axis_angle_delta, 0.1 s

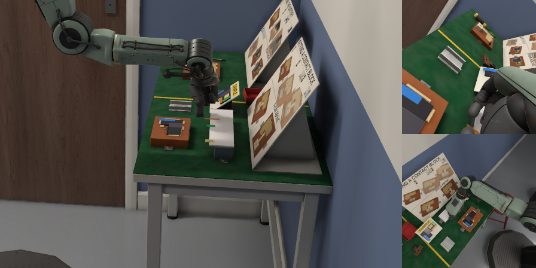R 617 -44 61, 12 -3 -99, 38 92 1, 8, tips 23 36 128, 24 75 131, 8 52 88, -13 49 79. Base. Camera 30 -1814 861, 29 86 -42, 96 -29 5

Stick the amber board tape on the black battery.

position: 1.3 -0.2 -1.0; rotation: 0.20 0.97 -0.11 4.6; gripper: 0.7; thumb: 0.0 0.0 0.0; index: 0.0 0.0 0.0; middle: 0.0 0.0 0.2; ring: 0.0 0.0 0.1
base: 0.0 0.0 0.0
